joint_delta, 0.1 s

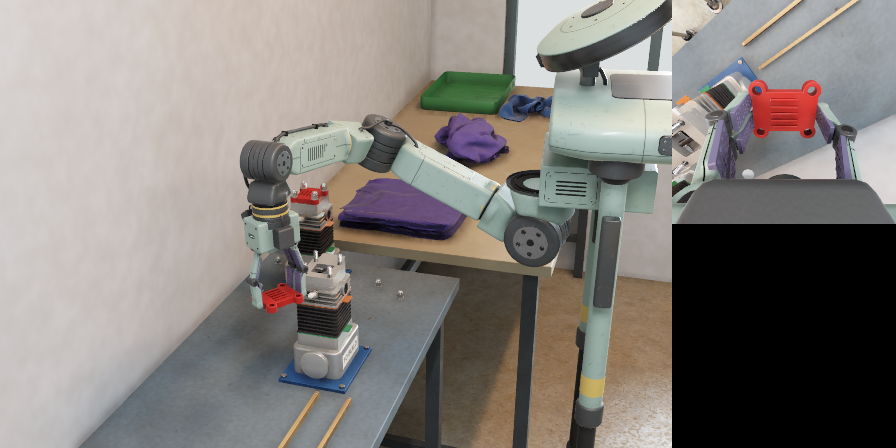R joints 12 115 -83 83 116 -98 -66, 665 308 243, -3 3 -100, 62 78 0, 71. Torso joints 603. Base. Camera 188 1638 992, 24 -88 -40, -97 -25 -3

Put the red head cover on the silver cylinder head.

R576509554550525464383489 B500500500
